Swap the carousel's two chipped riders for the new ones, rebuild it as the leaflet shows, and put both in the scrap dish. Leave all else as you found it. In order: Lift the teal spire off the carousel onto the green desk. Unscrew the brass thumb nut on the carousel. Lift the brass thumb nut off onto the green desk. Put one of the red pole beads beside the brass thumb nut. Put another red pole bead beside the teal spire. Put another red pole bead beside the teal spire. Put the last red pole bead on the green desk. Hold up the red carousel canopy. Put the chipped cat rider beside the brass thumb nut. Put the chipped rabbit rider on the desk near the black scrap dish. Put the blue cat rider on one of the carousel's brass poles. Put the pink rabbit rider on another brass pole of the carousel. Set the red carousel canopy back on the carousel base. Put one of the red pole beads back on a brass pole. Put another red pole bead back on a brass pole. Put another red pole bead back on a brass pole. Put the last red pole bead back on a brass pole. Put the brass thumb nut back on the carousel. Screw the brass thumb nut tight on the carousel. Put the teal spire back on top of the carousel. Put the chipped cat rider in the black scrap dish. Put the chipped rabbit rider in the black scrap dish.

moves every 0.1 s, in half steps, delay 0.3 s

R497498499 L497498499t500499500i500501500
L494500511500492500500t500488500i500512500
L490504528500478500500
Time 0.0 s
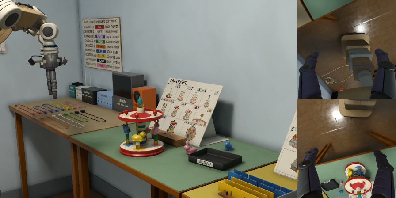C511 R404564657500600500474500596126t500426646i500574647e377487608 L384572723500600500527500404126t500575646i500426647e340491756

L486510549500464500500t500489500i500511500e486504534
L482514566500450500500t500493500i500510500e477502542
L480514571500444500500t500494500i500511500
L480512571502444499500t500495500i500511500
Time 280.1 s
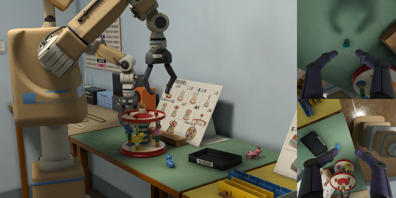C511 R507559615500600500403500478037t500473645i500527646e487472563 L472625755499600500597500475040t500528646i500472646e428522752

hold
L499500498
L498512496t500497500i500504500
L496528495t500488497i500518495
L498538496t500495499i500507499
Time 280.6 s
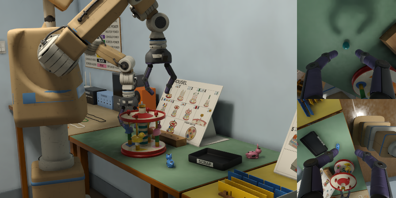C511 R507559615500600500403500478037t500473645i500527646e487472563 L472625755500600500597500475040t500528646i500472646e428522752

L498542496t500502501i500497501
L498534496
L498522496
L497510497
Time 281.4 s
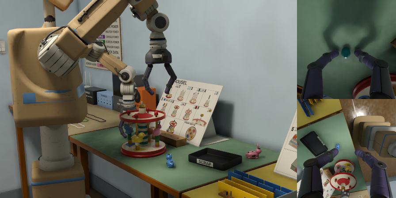C511 R506559615500600500403500478037t500473645i500527646e487472563 L472638755500600500597500475035t500526646i500474646e431530750

Lt500495500i500504500
Lt500495500i500504500
Lt500495500i500504500
Lt500495500i500504500
Lt500495500i500504500
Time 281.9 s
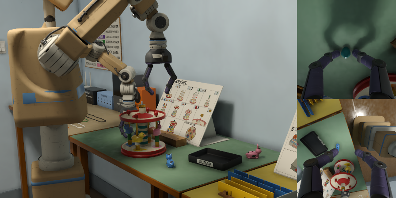C511 R507559615500600500403500478037t500473645i500527646e487472563 L472638755500600500597500475026t500521646i500478646e431530750

Lt500499500i500501500
Lt500496498i500507498
Lt500492496i500514495
Lt500489495i500517493
Lt500490496i500515494
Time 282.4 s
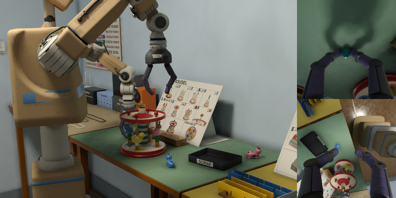C511 R507559615500600500403500478037t500473645i500527646e487472563 L472638755500600500597500475019t500517647i500481647e431530750

L499490498t500489496i500516494
L499470498
L498446496
L498422494
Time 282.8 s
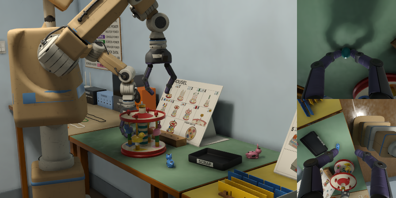C511 R507559615500600500403500478037t500473645i500527646e487472563 L472638755500600500597500475016t500515645i500482646e431530750

L500404489
L503398481501500502500
L506402474
L510406461
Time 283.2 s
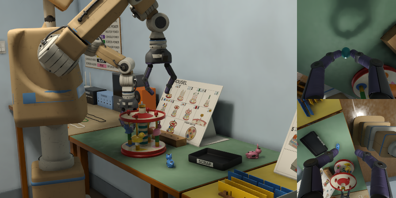C511 R506559615500600500403500478037t500473645i500527646e487472563 L472625754501600500597499475016t500515646i500482646e428524752

L515410448
L520424433e530454479
L523436421e539454473
L525440414e543460469
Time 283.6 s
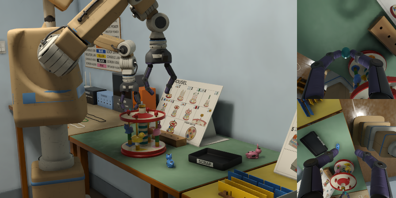C511 R507559615500600500403500478037t500473645i500527646e487472563 L474604748501600501597499475016t500515646i500482646e424513753

L525444414e545454462
L526446411e546450455
L526448411e546448448
L526450411e544454445
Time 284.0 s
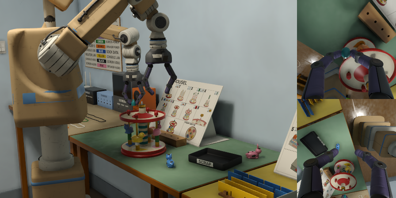C511 R507559615500600500403500478037t500473645i500527646e487472563 L479590731500600501597500475016t500515646i500482646e431504749

L525454414
L520468429
L515484444
L508502466
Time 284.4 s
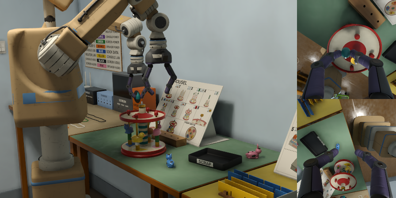C511 R507559615500600500403500478037t500473645i500527646e487472563 L486579710500600501597500475016t500515646i500482646e442491735

L502514488
L499512498
hold
hold
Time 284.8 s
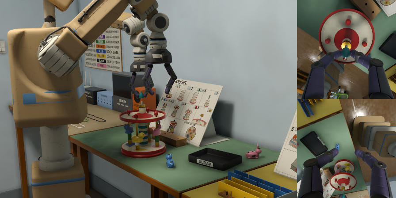C511 R507559615500600500403500478037t500473645i500527646e487472563 L489579703500600500597500475016t500515646i500482646e447491731

hold
L497498497t500481492i500528487
L499502498t500470483i500542473
L499504498t500467479i500547466
L499504498t500467479
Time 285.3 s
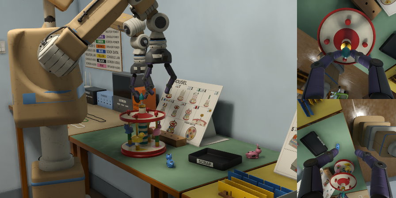C511 R507559615500600500403500478037t500473645i500527646e487472563 L489579703500600500597500475016t500515646i500482646e447492731

L499504498
L499506498t500468480i500548466
L498506496
L497506497
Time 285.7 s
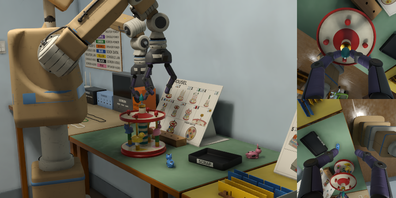C511 R507559615500600500403500478037t500473645i500527646e487472563 L489581703500600500597500475014t500513645i500482646e447493731

L497506497
L499508498
L499504498
hold
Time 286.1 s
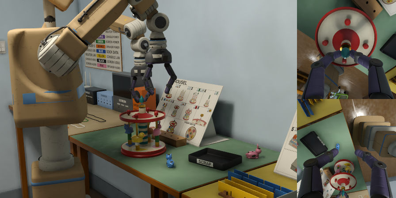C511 R507559615500600500403500478037t500473645i500527646e487472563 L489583703500600500597500475014t500513645i500482646e448494731

L497498499
hold
hold
hold
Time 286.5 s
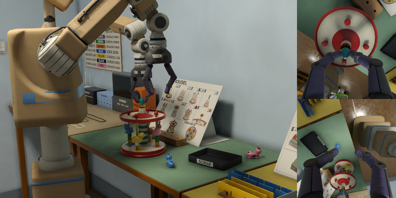C511 R506559615500600500403500478037t500473645i500527646e487472563 L489584703500600500597500475014t500513645i500482646e448494731

hold
L498498496
hold
L498502496
L497504499
L497506499
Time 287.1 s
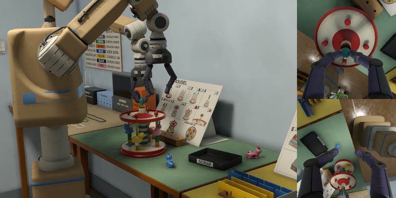C511 R507559615500600500403500478037t500473645i500527646e487472563 L489584703500600500597500475014t500513645i500482646e448494731

L497508499
L497510499
L497514499
L497516499t500469482
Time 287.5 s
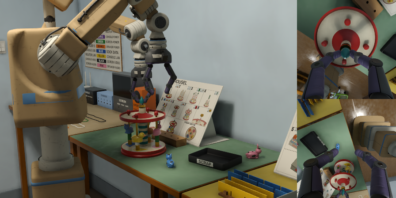C511 R506559615500600500403500478037t500473645i500527646e487472563 L489584703500600500597500475014t500513645i500482646e448495731

Lt500468480i500548467
L497514497
L497510497
L497502497
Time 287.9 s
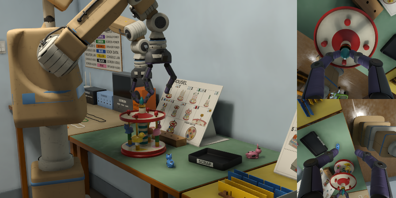C511 R506559615500600500403500478037t500473645i500527646e487472564 L490584703500600500597500475014t500513644i500482645e448495731

L497500497
L497500497
hold
hold
L497498497
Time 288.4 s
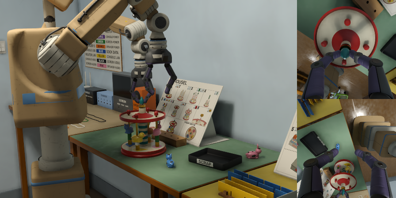C511 R507559615500600500403500478037t500473645i500527646e487472564 L490584703500600500597500475014t500513644i500482646e448495731

hold
hold
hold
L497496497
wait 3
Lt500476487i500536480
Lt500493497i500512496
Lt500501500i500499500
Lt500503500i500497500
L499498498t500506500i500495500
Lt500510500i500492500
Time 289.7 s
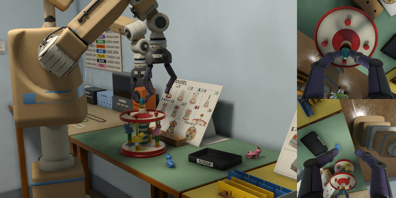C511 R507559615500600500403500478037t500473645i500527646e487472563 L489584703500600500597500475016t500514645i500482646e448495731

Lt500509501
Li500497501
L497494497
L497476497i500501500
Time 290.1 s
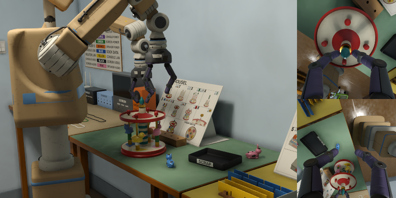C511 R507559615500600500403500478037t500473645i500527646e487472563 L489584703500600500597500475031t500523645i500475646e448495731

L499458498500498500500e493470488
L498452496501494502500e492460482
L493450494503484503500
L479452491508464508500e499464472
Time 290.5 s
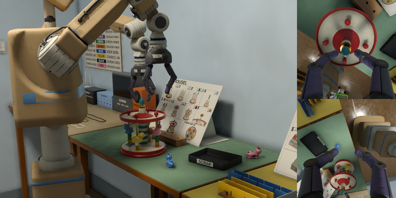C511 R507559615500600500403500478037t500473645i500527646e487472563 L489581703500600500597500475036t500526646i500474647e447494731

L462458486510444513500e498458464
L442468481515430515500e497460462
L430478477520424516500e498464464
L423484478523420514500e500474470
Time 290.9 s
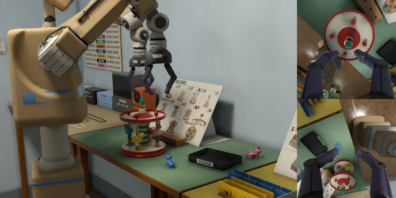C511 R507559615500600500403500478037t500473645i500527646e487472563 L486571702496600503600505496035t500526646i500474646e445485727

L423490476525422513500e502478469
L425496477527424513500e508488473
L432502478528430510500e511494474
L450512484523444508500e513498475
